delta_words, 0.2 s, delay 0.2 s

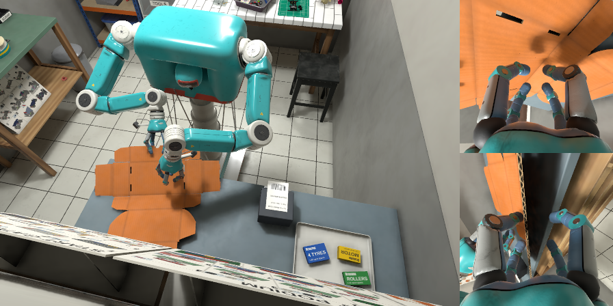R -304 894 596, 1 62 -78, 70 55 45, 54, tips 0 -34 123, 34 0 123, 0 34 123, -34 0 123. L -244 885 466, -27 95 -16, 94 22 -25, 30, tips 0 22 123, 22 0 123, 0 -22 123, -22 0 123. Base. Camera 1747, -1 84 55, 100 2 0

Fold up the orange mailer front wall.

R down 49 away 9 tipnear 2t500500500i500500500m500500500r500500500 L left 11 down 38 away 9 tipaway 0 open 1t500500500i500500500m500500500r500500500
